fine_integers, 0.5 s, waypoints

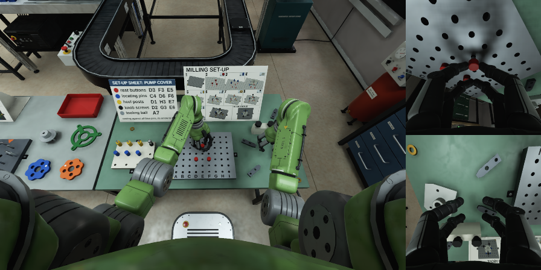R 438 -300 121, 0 0 -100, 0 100 0, 34, tips 18 -25 146, 18 25 147, -18 25 147, -18 -25 147. L 465 -9 60, -26 -22 -94, 65 -76 0, 15, tips 18 16 146, 18 -15 146, -18 -5 146, -18 7 146. Base. Head 0 60. Camera 100 -1 810, 50 0 -87, 0 -100 0
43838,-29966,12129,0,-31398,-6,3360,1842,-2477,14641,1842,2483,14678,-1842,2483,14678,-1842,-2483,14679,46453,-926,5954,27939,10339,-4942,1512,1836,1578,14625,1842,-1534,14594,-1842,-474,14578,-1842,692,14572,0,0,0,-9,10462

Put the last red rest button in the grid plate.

43829,-29958,12134,0,-31396,-14,3413,1842,-2475,14646,1842,2517,14686,-1842,2517,14686,-1842,-2517,14687,46477,-825,5727,27929,10334,-4948,0,1836,1050,14411,1842,-738,14294,-1842,336,14185,-1842,-115,14198,-7,6,0,-9,10446
